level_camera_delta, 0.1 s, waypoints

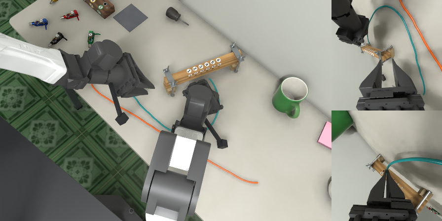R 155 891 427, 35 44 83, -79 62 1, 2. L -50 838 422, 68 67 30, -64 74 -21, 29. Camera 941, 0 92 39, 100 0 0

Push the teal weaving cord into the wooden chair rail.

R499504511499500500498 L500500500
